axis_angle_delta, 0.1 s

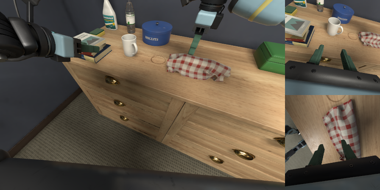R 630 -168 992, -1 1 -100, 91 -42 -1, 50. L 552 218 1019, 79 -34 -50, -38 -92 1, 50. Base. Head 4 53. Camera 218 6 1200, 61 5 -79, 7 -100 0

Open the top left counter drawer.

right position: 0.1 0.0 -0.1; rotation: 0.99 -0.07 0.07 0.1
left position: 0.1 0.0 -0.1; rotation: 0.49 0.77 0.41 0.1
base: -1.4 -0.2 2.3
head: 0.0 -0.1
